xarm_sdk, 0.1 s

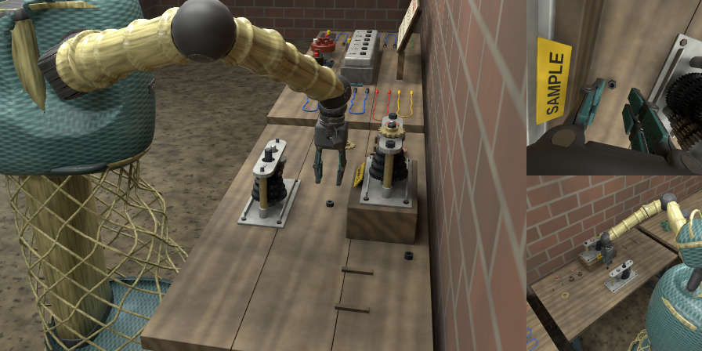R 706 -183 95, -2 0 -100, -99 15 2, 42. Base. Camera 663 -1577 784, -8 89 -44, 100 8 -3
arm.set_servo_cartesian([706.5, -182.6, 94.5, 178.9, -0.1, -98.4])
arm.set_gripper_position(316)
base.move(0.0, 0.0, 0.0)

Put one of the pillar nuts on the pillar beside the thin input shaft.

arm.set_servo_cartesian([711.3, -183.4, 59.1, 179.5, 0.0, -98.4])
base.move(0.2, 0.0, 0.0)
